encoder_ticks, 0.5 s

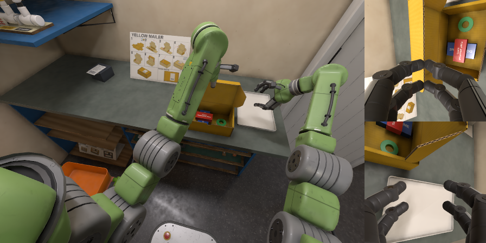R joints 14 31 62 18 71 -111 14, 721 -207 984, 41 50 -76, 84 11 52, 55, tips 18 -36 147, 18 36 147, -18 36 147, -18 -36 147. L joints -20 16 82 38 35 -124 56, 655 31 1093, 60 -6 -80, -80 2 -60, 0, tips 19 5 146, 18 -8 145, -18 -9 145, -18 5 146. Torso joints 614. Base. Head 14 50. Camera 109 15 1457, 62 16 -77, 24 -97 0
2206,2403,2755,2249,2860,791,2206,55,18,-36,147,18,36,147,-18,36,147,-18,-36,147,1826,2236,2976,2484,2441,638,2687,0,19,5,146,18,-8,145,-18,-9,145,-18,5,146,614,0,0,2048,2206,2616

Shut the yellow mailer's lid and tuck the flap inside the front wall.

2206,2404,2753,2249,2860,791,2206,56,18,-36,147,18,36,147,-18,36,147,-18,-36,147,2119,2117,2969,2579,2771,777,2355,0,19,2,146,18,-5,145,-18,-6,145,-18,1,145,614,0,0,2048,2205,2615
